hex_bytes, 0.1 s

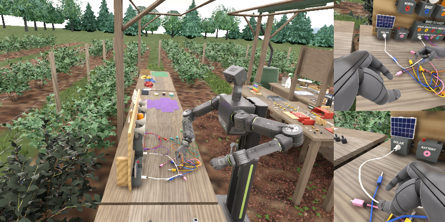R 149 852 1284, 20 75 -64, -96 0 -30, 12, tips 12 22 104, 13 56 106, 5 37 63, -8 34 56, -18 33 50. L 322 718 1086, 1 66 75, 97 -18 14, 12, tips 12 -22 104, 13 -56 105, 5 -37 62, -8 -34 55, -18 -32 50. Base. Camera 1739, 2 35 94, 100 -5 0

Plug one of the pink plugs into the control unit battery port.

82E80E8AF8197FF7E5DA8800800800800800800800800800800800800800800800800800800800800800D8D800800800800800800800800800800800800800800800800800800
